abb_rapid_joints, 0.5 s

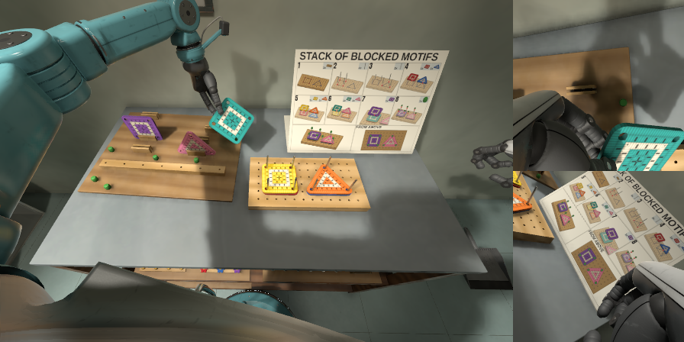R joints 79 71 -76 70 123 -56 -60, 556 -452 122, 8 9 -99, 71 69 12, 9, tips 18 30 107, 18 64 107, 7 43 74. L joints 98 34 -88 57 101 -93 73, 575 228 163, -49 -58 -65, -43 -49 76, 0, tips 15 -38 123, 24 -52 125, 7 -54 124. Torso joints 258. Base. Head 14 55. Camera 158 18 521, 56 14 -82, 24 -97 0
T_ROB_R: MoveAbsJ [79.1,70.7,-75.5,69.5,123.1,-55.6,-59.9], vmax, fine, tool0;
T_ROB_R: g_MoveTo 9.4;
T_ROB_R: Set_thumb [17.7,29.5,106.5];
T_ROB_R: Set_index [17.7,64.4,107.4];
T_ROB_R: Set_middle [6.6,43.4,73.9];
T_ROB_L: MoveAbsJ [98.1,33.7,-88.4,56.9,100.8,-93.2,72.8], vmax, fine, tool0;
T_ROB_L: g_MoveTo 0.0;
T_ROB_L: Set_thumb [15.0,-38.1,123.4];
T_ROB_L: Set_index [23.6,-52.5,124.9];
T_ROB_L: Set_middle [6.7,-53.6,124.1];
Set_torso [258.0];
Set_base [0.0,0.0,0.0];
Set_head [14.0,55.0];

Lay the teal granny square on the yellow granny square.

T_ROB_R: MoveAbsJ [79.2,70.7,-75.5,69.6,123.0,-55.6,-59.8], vmax, fine, tool0;
T_ROB_R: g_MoveTo 9.5;
T_ROB_R: Set_thumb [17.6,29.5,106.6];
T_ROB_R: Set_middle [6.6,43.7,73.5];
T_ROB_L: MoveAbsJ [90.5,41.8,-84.0,81.4,112.5,-81.2,100.2], vmax, fine, tool0;
T_ROB_L: Set_thumb [16.8,-52.9,117.9];
T_ROB_L: Set_index [21.6,-44.5,120.9];
T_ROB_L: Set_middle [5.7,-46.6,120.0];
Set_base [0.0,0.2,0.0];
Set_head [13.9,55.0];
